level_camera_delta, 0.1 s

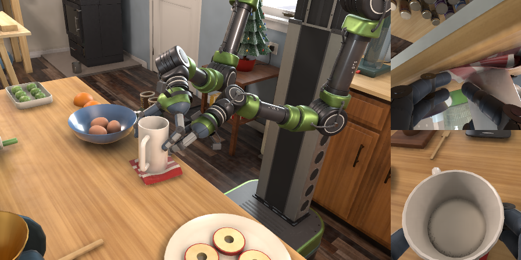R -82 437 707, -42 64 -64, -84 0 55, 66, tips 0 -42 145, 12 40 147, -12 41 146. L -43 505 766, -79 56 -24, 7 -31 -95, 13, tips 0 16 145, 12 -14 147, -12 -15 146. Camera 532, 3 50 87, 100 -6 0

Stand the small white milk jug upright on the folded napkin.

R511500497500494500485t500520497i500485498m500483498 L500500500t500500500i500500500m500500500
